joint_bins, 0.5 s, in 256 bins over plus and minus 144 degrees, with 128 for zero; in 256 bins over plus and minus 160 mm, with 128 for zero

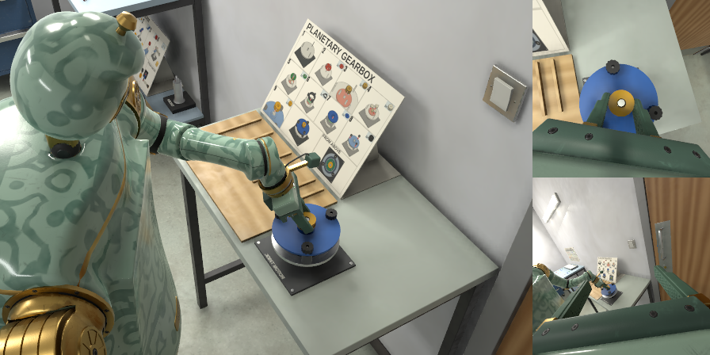R joints 21 60 22 107 -73 87 -64, 413 -333 1318, 39 92 -7, 92 -39 -6, 110. L joints 6 42 -21 129 55 -104 -108, 405 276 921, 47 2 -88, 1 -100 -1, 40. Torso joints 397. Base. Camera 256 -589 1867, 5 73 -69, 100 -7 0

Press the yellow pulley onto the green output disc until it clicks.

128 128 129 128 128 128 128 255 128 128 129 130 130 125 129 66 128 128 128 128
